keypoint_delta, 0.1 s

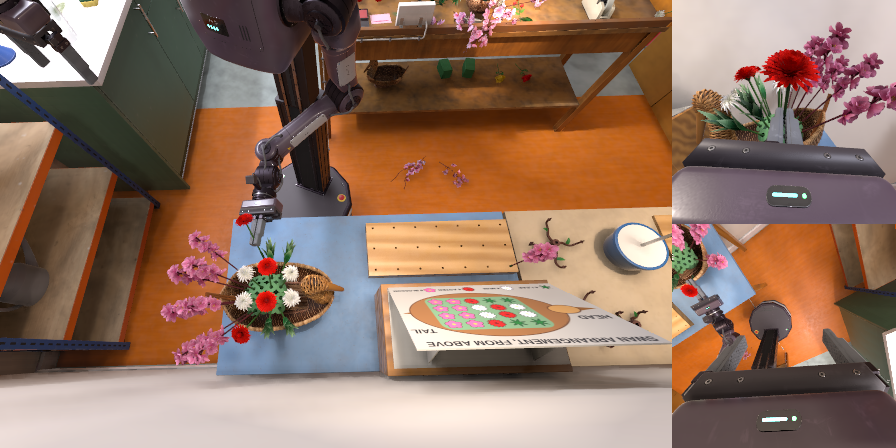R -532 424 505, 0 100 0, -92 0 39, 110. L -234 790 275, -8 -4 -100, -96 27 6, 2. Base. Camera 960, -2 92 38, 100 2 0

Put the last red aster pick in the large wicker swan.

R501500500499499501499499501 L499497497503500500495502501 B500500500
